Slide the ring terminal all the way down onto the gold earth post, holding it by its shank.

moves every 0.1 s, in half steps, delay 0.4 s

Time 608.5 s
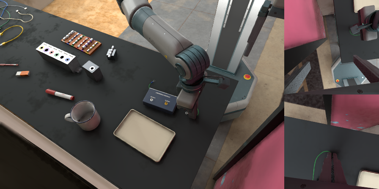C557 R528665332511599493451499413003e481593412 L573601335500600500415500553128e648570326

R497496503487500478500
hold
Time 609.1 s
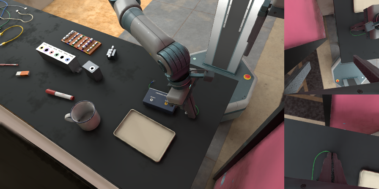C557 R527664332527595483450499413003e473598420 L572601335500600500415500553128e648570326

R499484504
R496466505
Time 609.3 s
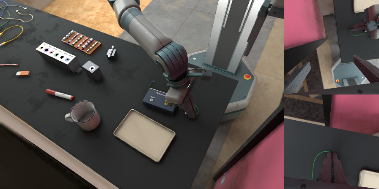C557 R528664332528594483450499413003e473599421 L572601335500600500415500553128e648570326

R488438509496500499500
R476422513492502499500
R456418522480502497500e441470553
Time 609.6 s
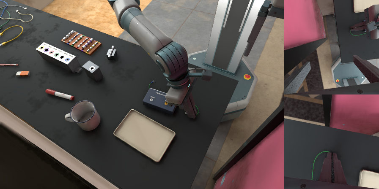C557 R528664332528594483450499413003e472599421 L572601335500600500415500553128e648570326

R438426531468504495500
R423450538455504495500
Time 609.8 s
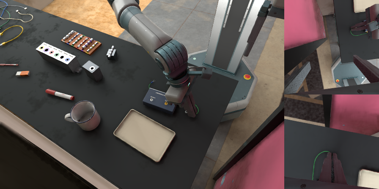C557 R527661332528594482450499413003e472598421 L572601335500600500415500553128e648570326

R419474541451504493500
R435496534457504495500
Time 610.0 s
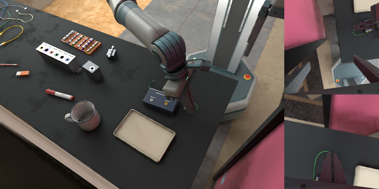C557 R525655333528594480450496414003e470595423 L573601335500600500415500553128e648570326

R455510526469502497500
R476512515482502498500
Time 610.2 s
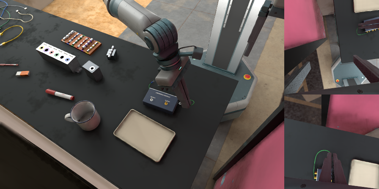C557 R520649336529591470449488415003e463593429 L573601335500600500415500553128e648570326

hold
hold
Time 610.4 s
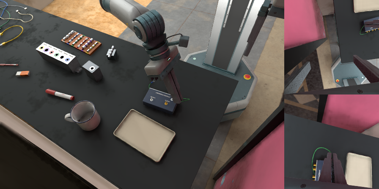C557 R513647339530586458447478418003e456595440 L572601335500600500415500553128e648570326

hold
hold
